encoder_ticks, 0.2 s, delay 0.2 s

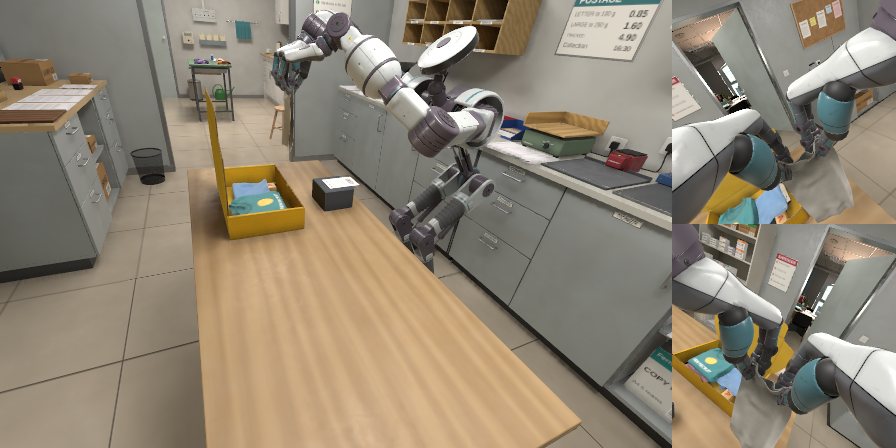R joints -11 142 63 99 92 -47 56, 831 -58 347, 17 22 -96, 96 20 21, 0, tips 19 50 154, 31 65 156, 5 64 155. L joints 127 31 -58 97 63 -84 50, 835 14 347, 17 -21 -96, -96 21 -21, 0, tips 22 -50 153, 31 -68 155, 6 -65 154. Torso joints 294. Base. Camera 1181 1185 525, -38 -77 -52, -91 40 7
1926,3665,2770,3170,3093,1513,2683,0,19,50,154,31,65,156,5,64,155,3498,2406,1385,3151,2766,1097,2616,0,22,-50,153,31,-68,155,6,-65,154,294,0,0,2048

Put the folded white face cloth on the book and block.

1926,3668,2770,3169,3093,1512,2684,0,26,89,134,28,37,142,7,49,147,3497,2409,1386,3152,2768,1098,2615,0,24,-68,147,30,-54,150,6,-62,152,294,0,8,2048
